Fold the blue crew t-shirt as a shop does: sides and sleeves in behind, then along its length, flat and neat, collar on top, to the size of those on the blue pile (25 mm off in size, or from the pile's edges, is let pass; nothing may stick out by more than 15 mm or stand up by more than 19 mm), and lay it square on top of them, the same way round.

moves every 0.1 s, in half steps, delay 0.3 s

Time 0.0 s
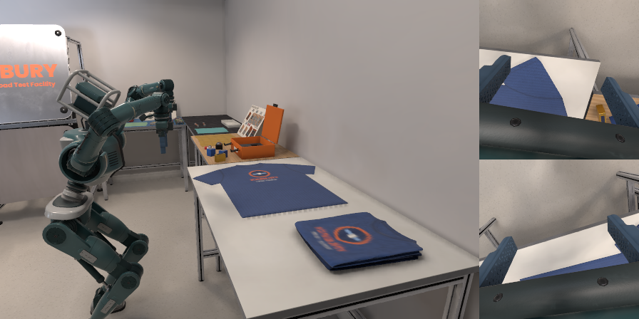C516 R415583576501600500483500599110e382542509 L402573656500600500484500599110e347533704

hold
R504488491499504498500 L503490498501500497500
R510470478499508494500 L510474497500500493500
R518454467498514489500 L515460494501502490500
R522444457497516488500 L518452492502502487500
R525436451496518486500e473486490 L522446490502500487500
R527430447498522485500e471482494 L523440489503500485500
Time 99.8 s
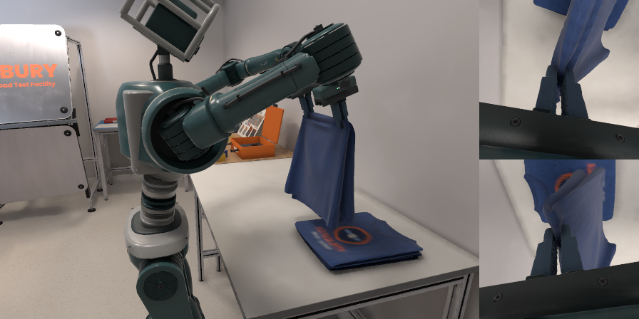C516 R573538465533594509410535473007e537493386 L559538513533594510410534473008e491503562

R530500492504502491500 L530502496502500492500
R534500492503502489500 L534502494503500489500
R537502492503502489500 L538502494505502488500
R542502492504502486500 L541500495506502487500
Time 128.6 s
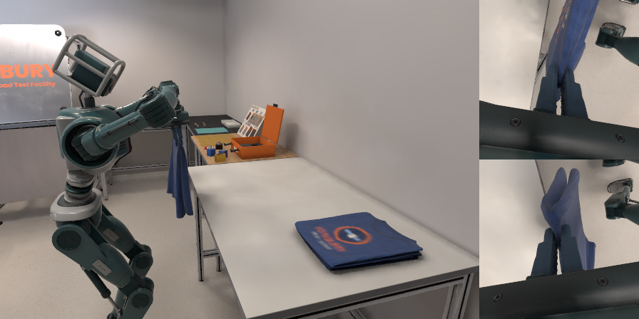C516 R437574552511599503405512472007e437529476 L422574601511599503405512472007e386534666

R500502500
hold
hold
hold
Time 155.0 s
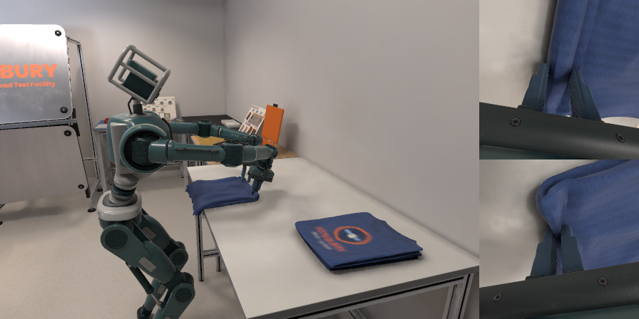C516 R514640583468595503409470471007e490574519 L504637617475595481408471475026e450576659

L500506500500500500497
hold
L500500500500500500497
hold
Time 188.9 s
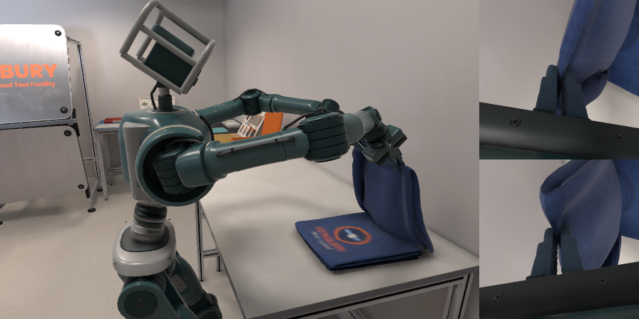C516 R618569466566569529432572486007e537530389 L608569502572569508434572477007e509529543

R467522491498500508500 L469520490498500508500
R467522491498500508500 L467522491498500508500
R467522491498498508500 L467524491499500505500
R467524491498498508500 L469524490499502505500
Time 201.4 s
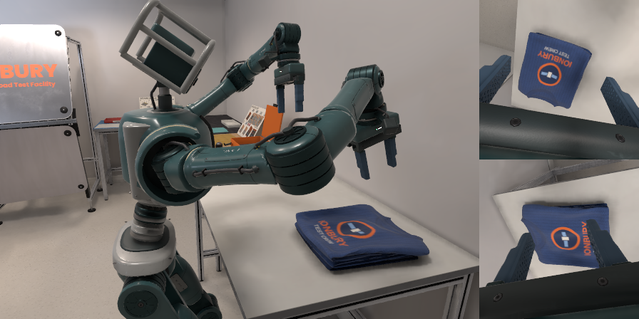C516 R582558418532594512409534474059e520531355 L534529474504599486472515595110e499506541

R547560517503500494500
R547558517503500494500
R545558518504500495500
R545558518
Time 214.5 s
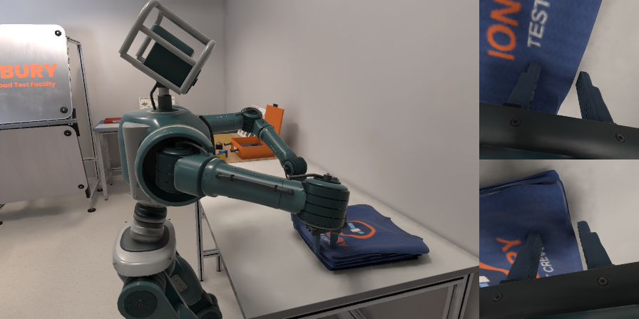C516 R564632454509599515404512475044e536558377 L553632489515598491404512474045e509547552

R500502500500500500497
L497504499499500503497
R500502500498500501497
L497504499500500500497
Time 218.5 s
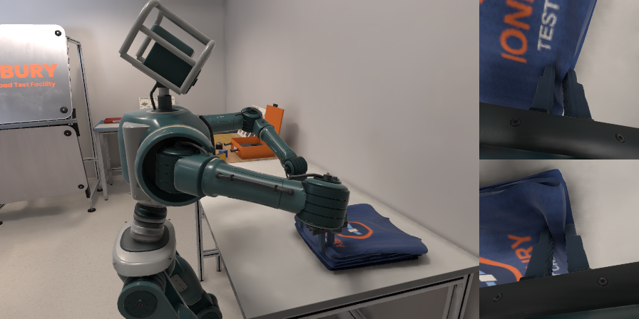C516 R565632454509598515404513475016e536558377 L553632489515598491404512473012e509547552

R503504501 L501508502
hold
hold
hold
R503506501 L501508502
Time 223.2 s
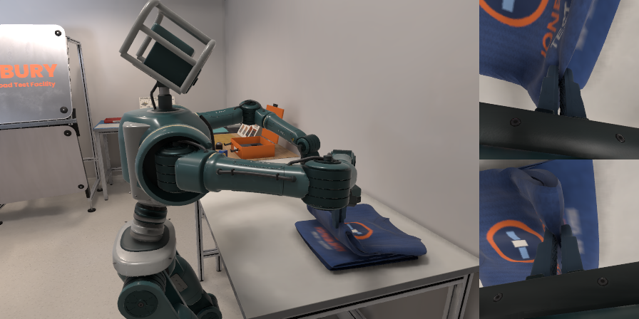C516 R574612457509598515404513475007e538550380 L564611492515598491404513474005e508540552

R530440508501502497500 L529440506
R527440507 L527440507501500497500
R525442507501500497500 L526440508
R525440507 L523440508501498497500
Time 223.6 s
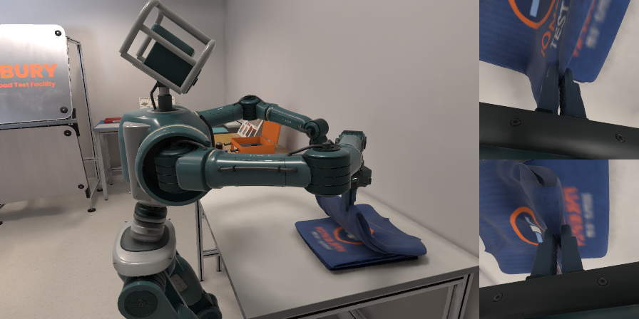C516 R581598459510598515404514475007e539545384 L571599494516598492404514474005e508535550

R525440507501500497500 L523440508
R525440507 L523440508501500497500
R525440507501500497500 L525438507501500497500
R523438508500500496500 L522440506501500497500
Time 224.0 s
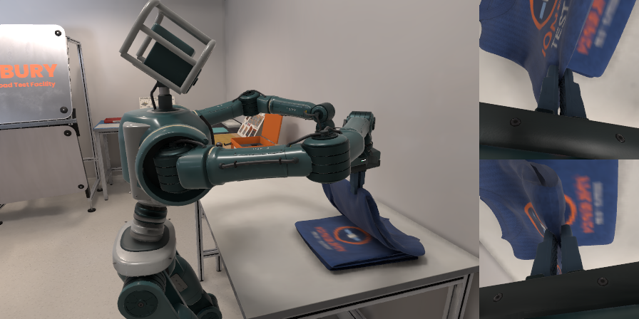C516 R586585460512598516404515475007e539539388 L577585496518598492405515473005e508531547

R520440507500500496500 L520440507502500496500
R519440505 L517440506
R516440504501500497500 L516440504501500497500
R511442503502500496500 L511442503501500497500
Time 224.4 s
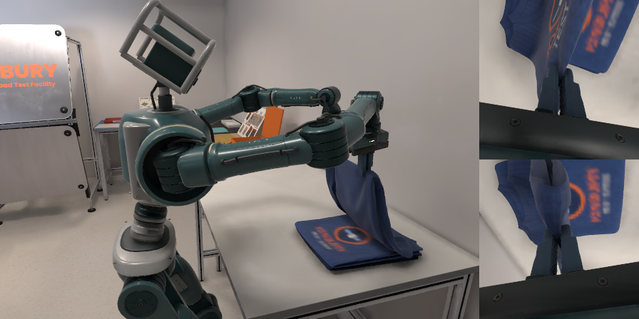C516 R591572462514598516405517475007e539534393 L582572497519598493405517474005e509526543

R508442502501502495500 L506442503500498496500
R503444501 L503442501
R500444500501500497500 L500444500502500496500
R500446500501500497500 L499446498502500496500
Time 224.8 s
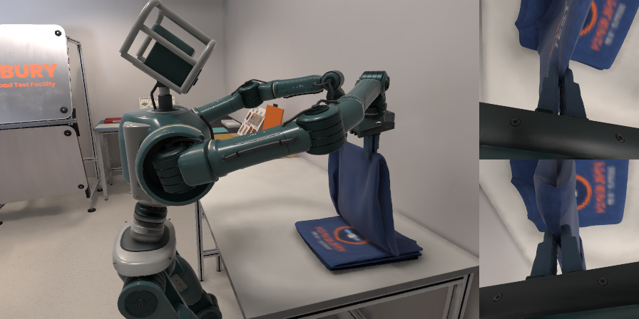C516 R594559462515597517405519476007e538528398 L584559498521597493405519474005e509522538

R499448498500500496500 L497448499502500496500
R497448499500500496500 L496448500
R495450499500500496500 L495448499501500497500
R492450498502500496500 L491450496501500495500
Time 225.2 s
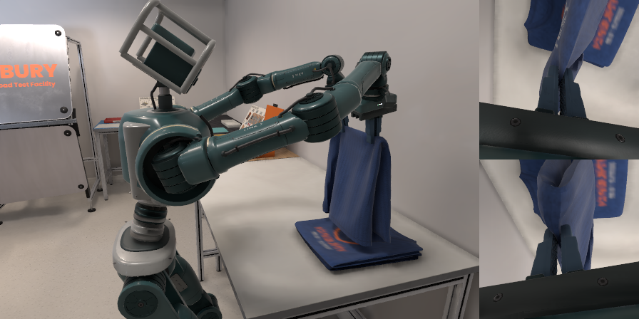C516 R594546462518597517405522476007e536521402 L584546498524597494406522474005e507516533

R491454496502500496500 L489454497
R492472498 L492472498
R497490499 L497490499
hold
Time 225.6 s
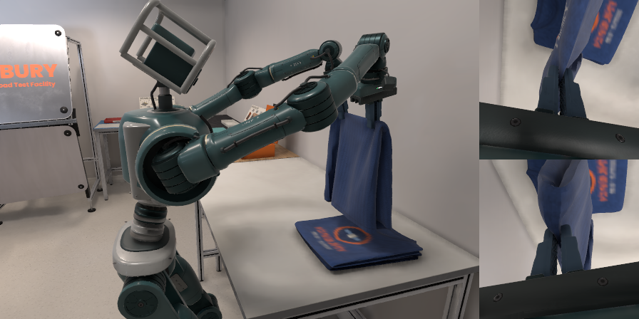C516 R593535462520596518406524476007e534516403 L583535497527596495407525474005e505511530

hold
L500500500
hold
hold
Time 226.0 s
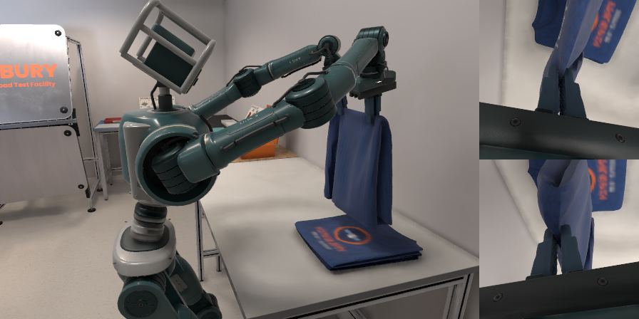C516 R592534462521596518406525476007e534515404 L582534497527596495407524474005e505510529

hold
hold
hold
hold
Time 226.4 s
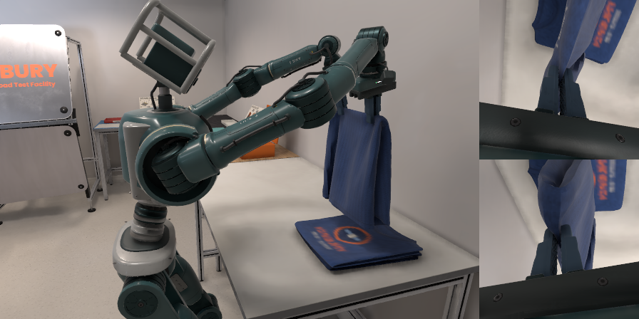C516 R592534462521596518406525476007e534515404 L582534497527596495407524474005e505511529

hold
hold
hold
hold
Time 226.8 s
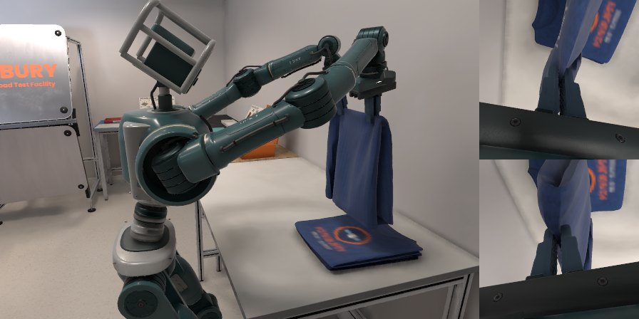C516 R592534462521596518406525476007e534515404 L582534497527596495407524474005e505511529

hold
hold
hold
hold
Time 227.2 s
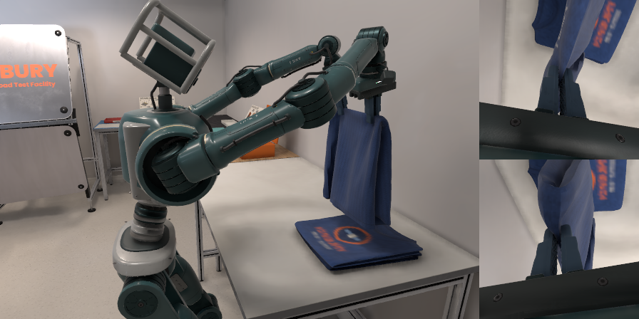C516 R592534462521596518406525476007e534515403 L582534497527596495407524474005e505511529

hold
hold
hold
hold
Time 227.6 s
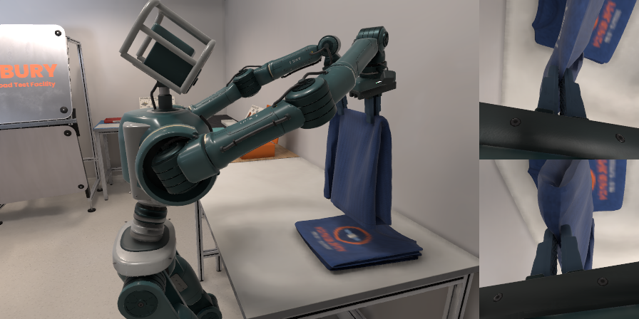C516 R592534462521596518406525476007e534515403 L582534497527596495407524474005e505511529

hold
hold
R497500499500496500500 L494500497500496500500
R495500496498492501500 L484500493500490500500
R494500494498488501500 L480500489498488501500e488486512
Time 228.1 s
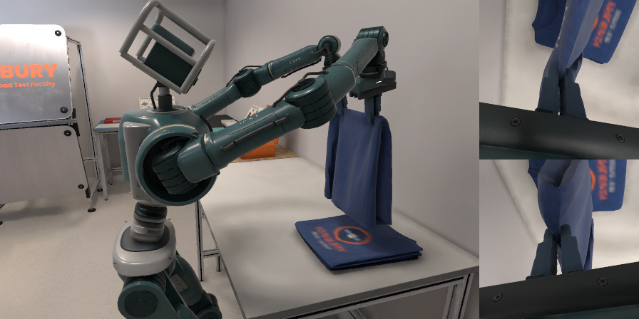C516 R592534462521596518406525476007e534515403 L582534497527596495407524474005e505511529

R494500494499486503500 L477500488499486503500
R492502493499484503500 L474500487499484503500
R492502493499484503500 L471502487499484503500
R492500493499482503500 L469502486498482504500
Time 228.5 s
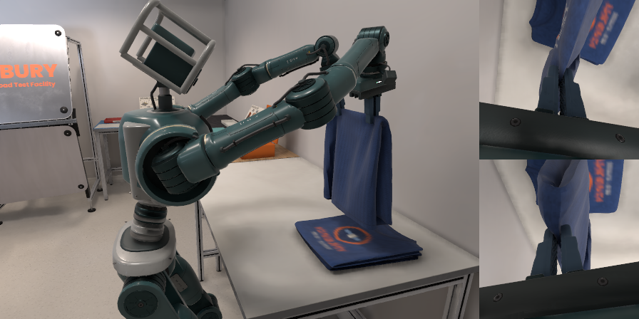C516 R591534461519596519408524469007e534516403 L579535496526596496409524467005e504509531

R490500494499480503500 L467500482498480504500
R489502493499478503500 L466500481498478504500
R489502493498476504500 L465502479498478504500
R487502494498476504500 L464502477498478504500
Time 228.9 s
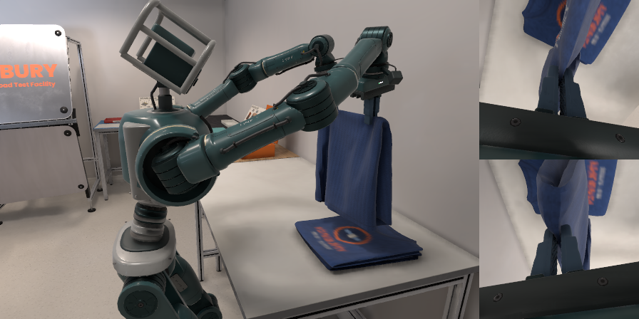C516 R589535460514597520412521458007e534516402 L573535493524597499413521455005e502507534

R486502496497476502500 L463502475498476504500
R485502495497474502500 L460502475498474504500
R485502495498474504500 L459500473498474504500
R485502495498474504500 L461500472496474505500
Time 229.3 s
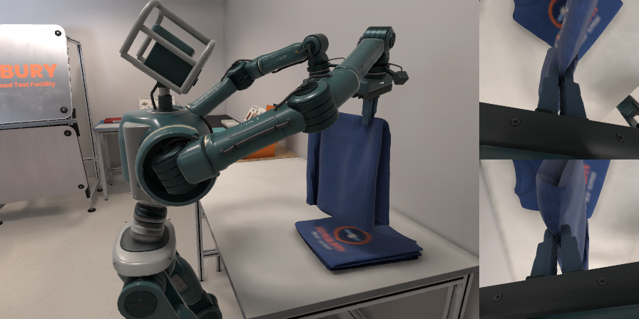C516 R587535458508598521420518443007e535517401 L565535488522598501421518441005e499504535

R484502496498474504500 L461502469495474503500
R482502497497472502500e496490498 L460502470497474502500
R480502498495472503500e492484498 L460502470497474502500
R479500496495472503500e495488499 L460502468496474505500
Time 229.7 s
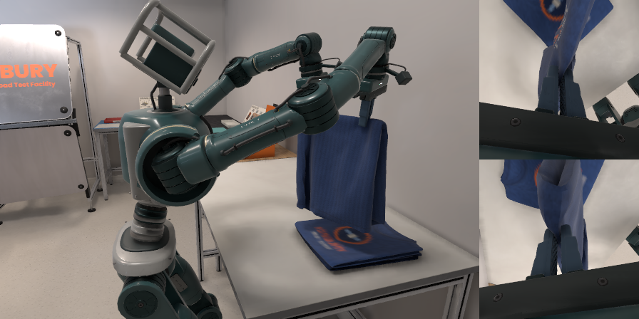C516 R584536457501598519433515428007e535518401 L556536482519598503434515426005e497502534

R480502498497472502500e497490499 L462502467495474503500
R480502498497472502500e494488497 L463502468495472503500
R478502499497474502500e496486500 L463502468495472503500
R477500500497474502500e492484498 L465500467497474502500
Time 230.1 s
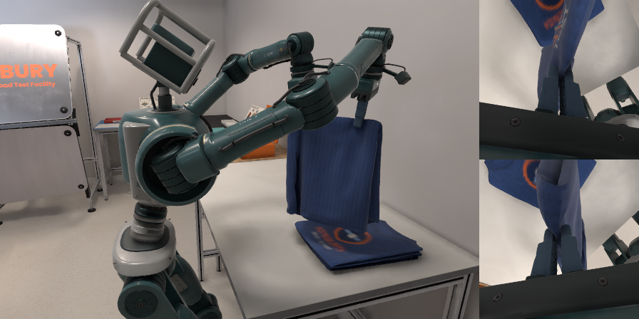C516 R579536456495599515451511413007e534515400 L547536474516599504452511413005e495498532

R478502499497474502500e490482499 L468502468497476502500
R478502499497474502500e490484499 L470502469496476500500
R478502501494474501500e493488500 L470502469494476501500
R478502501496476500500e495488499 L471500470494476501500
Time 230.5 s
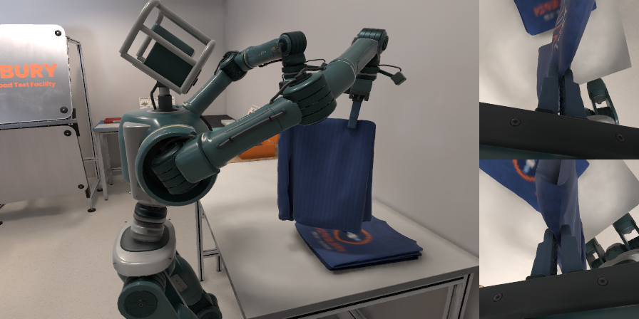C516 R574537456491599511469508405007e532512399 L539537467514599504470508405005e493495528

R478502501497478502500e492486498 L472500472497476502500
R478502499497478502500e492488498 L475502473497478502500
R479500500496478500500e489488497 L478502474496480500500
R481502499497482499500e491488496 L479502475496482500500
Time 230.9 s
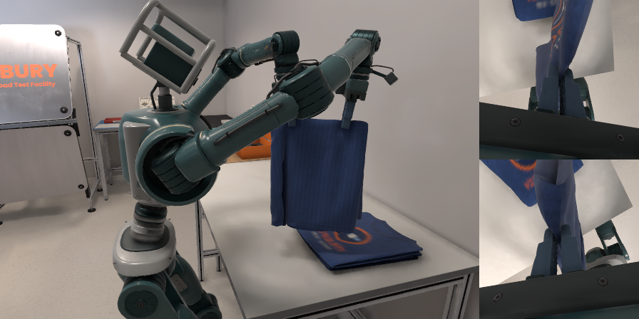C516 R570537456489599507485505401007e531510399 L534537462513599503485505401005e492493526

R481500499497482499500e494490497 L481500479497482499500
R484500500498484501500e496492498 L483500480497484499500
R484502500498486501500e499496498 L484502481497486499500
R485502502497488499500 L486502485498488501500
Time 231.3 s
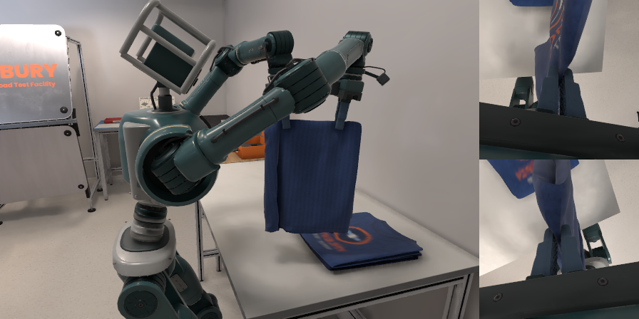C516 R565538456488599502501502400007e528507398 L528538456512599502502502400005e489491522

R488500500497488499500 L490500487498490501500
R493498500
hold
L500500500
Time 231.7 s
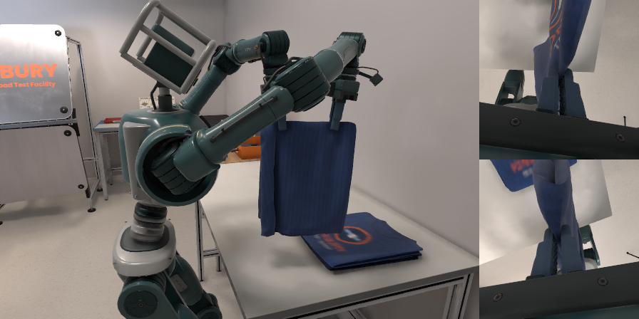C516 R562538456488599499510500400007e528506398 L526538452512599502510501401005e488490520

hold
R500500500 L498500501500498500500
hold
B500501500
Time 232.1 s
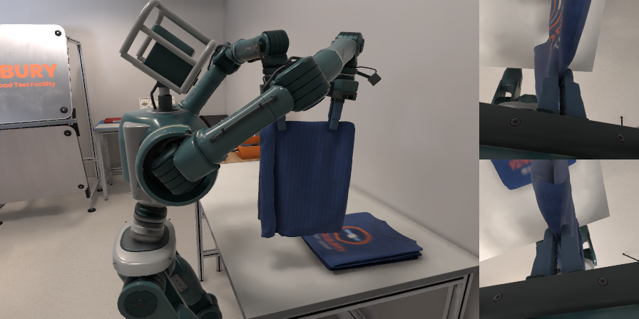C516 R562538456488599498512500401007e528506398 L525538452512599502511500401005e488490519

B500504501
B499508503
B499513505
B499518507
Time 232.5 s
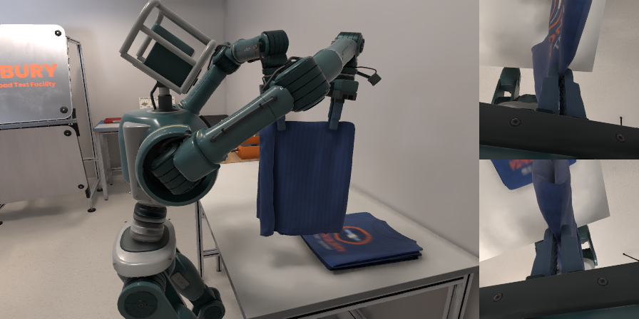C516 R562538457488599499512500401007e528506398 L525538452512599502512500401005e488490519

B499522508
B498526509
B498529510
B498532511
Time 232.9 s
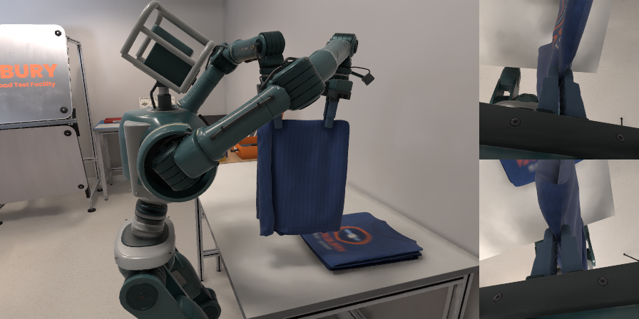C516 R560538465488599498513500401007e527506404 L523538459512599502514500401005e486490525

B498534512
B497535513
B497536514
L499498498 B497537514
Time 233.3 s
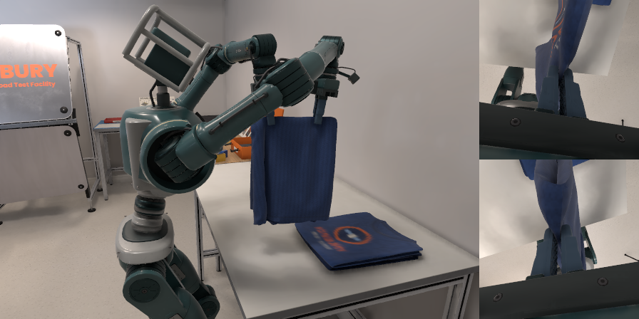C516 R556538481488599498516500401007e525506419 L519538475512599502517500401005e480490538

B497537513
L500500500 B497537513
B498536513
B498533512
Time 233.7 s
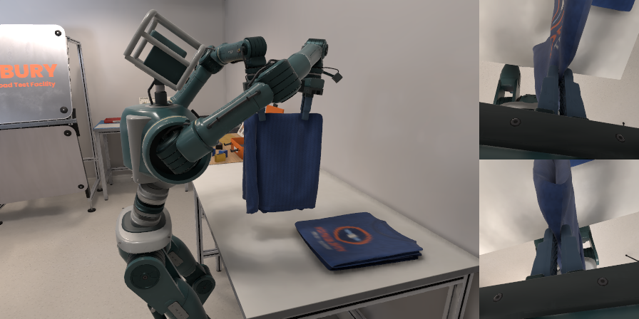C516 R550538501488599497521500402007e522506437 L514538493512599503521500402005e472490555

B498530511
L501500497500500500500 B498528510
B498525509
B498521508
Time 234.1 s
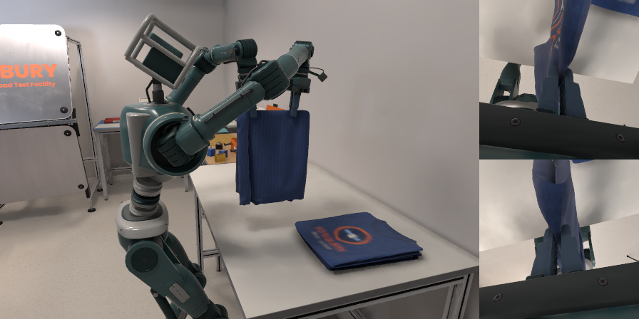C516 R544538520488599497524500403007e518506455 L508538511512599503524500403005e464490571

B499517506
B500512504
B500507503
hold
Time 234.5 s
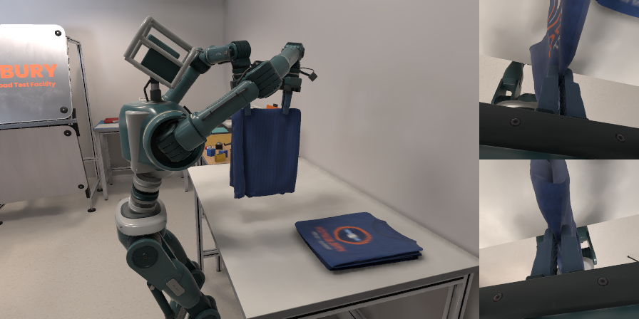C516 R539538533489599497527500404007e515506468 L504538522512599503527500404005e457490582

hold
hold
hold
hold
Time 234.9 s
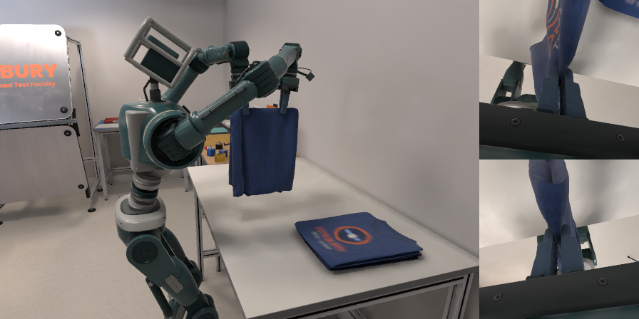C516 R538538536489599497527500404007e514506472 L503538525511599503528500404005e455490586

hold
hold
hold
hold
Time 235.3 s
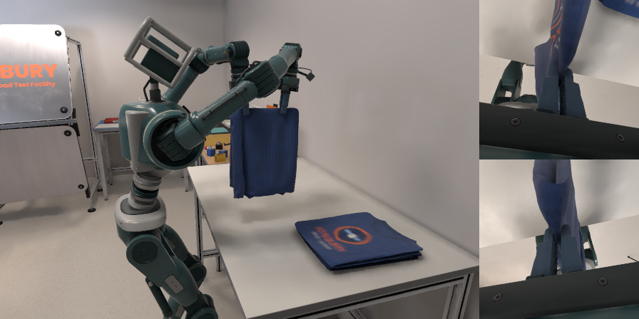C516 R538538535489599497527500404007e514506472 L503538525511599503528500404005e455490586

hold
hold
hold
hold
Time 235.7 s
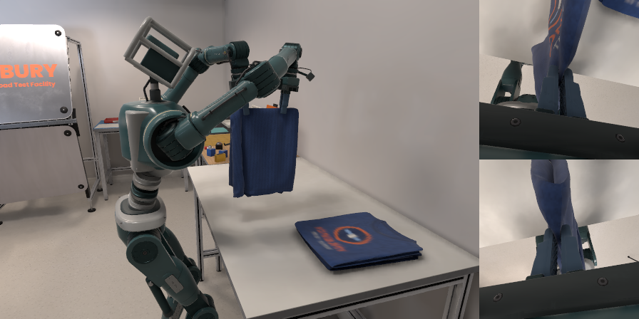C516 R538538535489599497527500404007e514506472 L503538525511599503528500404005e455490586

hold
hold
hold
hold
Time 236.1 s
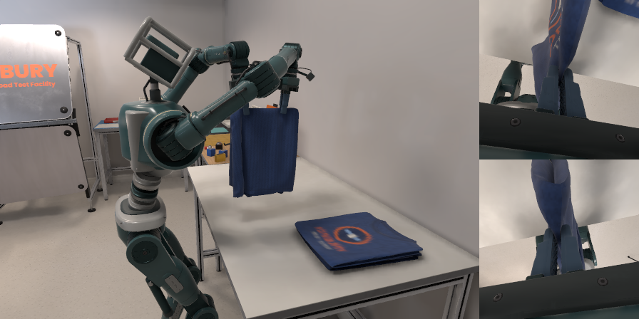C516 R538538535489599497527500404007e514506472 L503538525511599503528500404005e455490586

hold
hold
hold
hold
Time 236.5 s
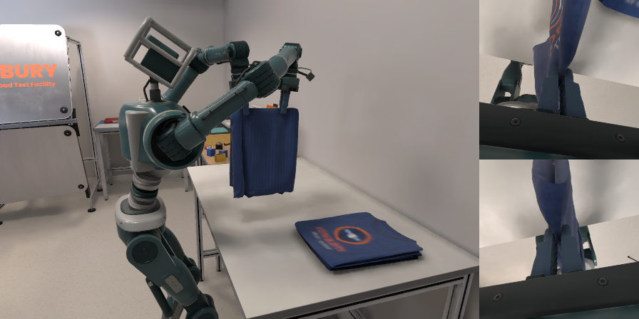C516 R538538535489599497527500404007e514506472 L503538525511599503528500404005e455490586

hold
R501510495500498500500 L502510496
R502522492 L504522491500498500500
R504528491500498500500 L504528491
R505530493 L503528494
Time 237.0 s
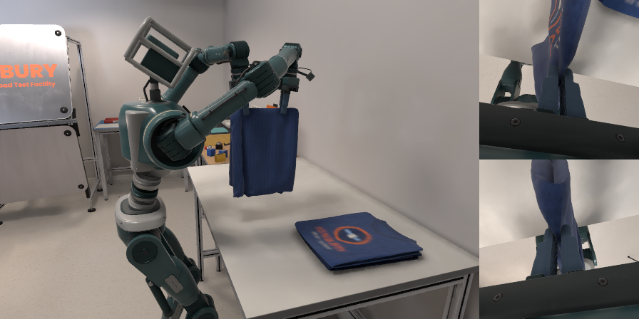C516 R538538535489599497528500404007e514506472 L503538525512599503528500404005e456490585

R502532496 L503530498
R502532499 L503532498
R502534499 L502534499
R501536502 L501536502
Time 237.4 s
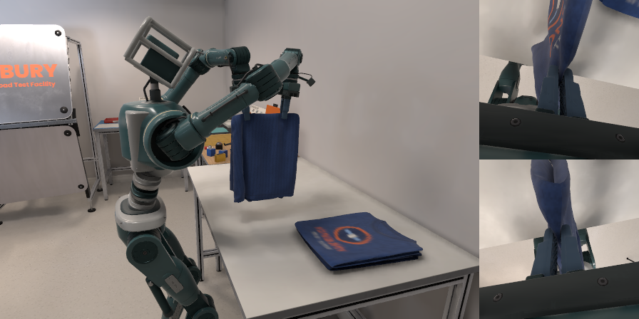C516 R539543534489599496529500404007e516508469 L503543523511599504528500404005e457491585

R500538507 L500538507
R499540514 L499542514
R496544525503500501500 L496544525502500499500
R491548536 L492548537503500501500
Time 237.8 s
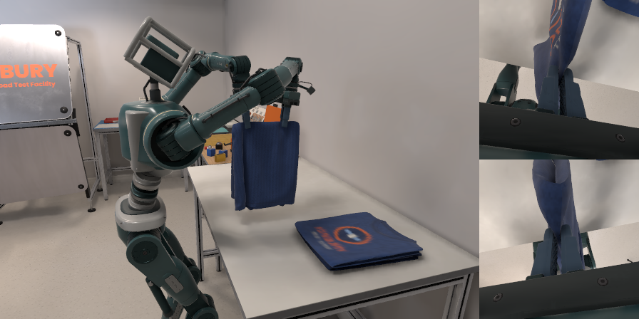C516 R539552534489599496529500404007e518512467 L504552523511599504528500404005e459493586

R488550544504500502500 L489550545504500502500
R489550548505500501500 L488550546505500501500
R489550548 L489550548505498501500
R486550547504500500500 L487550549
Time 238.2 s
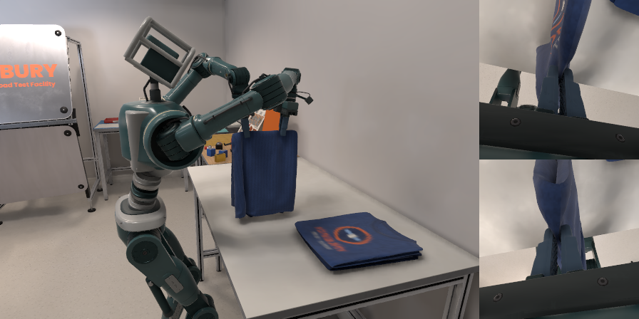C516 R539561539488599498528501404007e519515470 L503561528511599505528501404005e460495590

R488550546505500501500 L486550547504500502500
R489552545505500501500 L488550546505500501500
R488552546505500501500e503520533 L488552546507500500500e497504518
R487552549505500501500 L487552549505498501500e497506518
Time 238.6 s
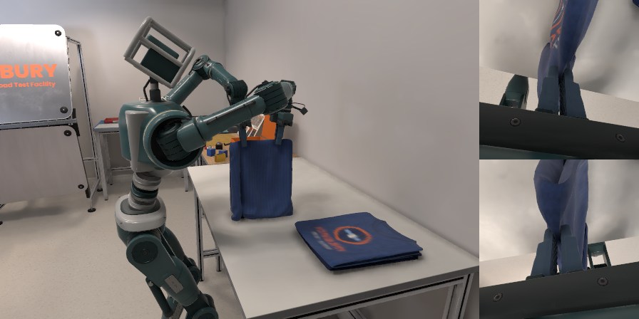C516 R536572549488599501528504404007e521520477 L500572539510599508529504404005e460497598

R485552550505500501500 L488552551505498501500
R486552552508500502500 L486554552505500501500
R486552552508500502500 L486552552508500502500
R486552552507500500500 L485552553508500502500
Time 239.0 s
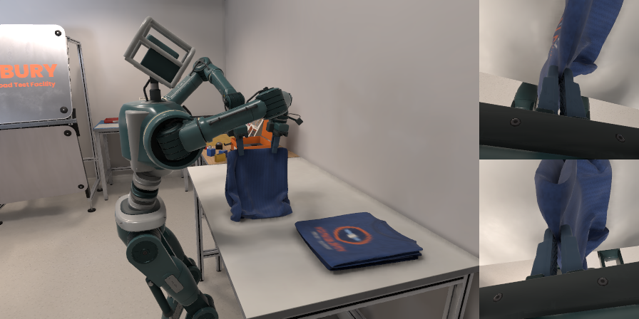C516 R533583560486599504528508404007e522525484 L498583549509599512529508405005e459499603

R486552552507500500500 L485552553508500502500
R486550552508500502500 L486550552508498502500
R487548549508500502500 L487548549508498502500
R486548547508500502500 L486548547508500502500
